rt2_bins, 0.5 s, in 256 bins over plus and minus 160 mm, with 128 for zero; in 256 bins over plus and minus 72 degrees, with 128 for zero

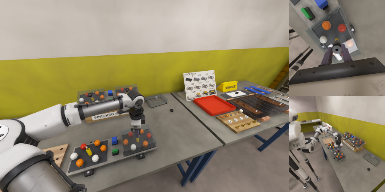R 605 -90 124, 1 0 -100, 95 -30 1, 29. Base. Camera 256 -26 583, 81 -25 -53, -29 -96 0

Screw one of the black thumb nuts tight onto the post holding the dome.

0 128 128 122 128 128 128 202 128 128 128
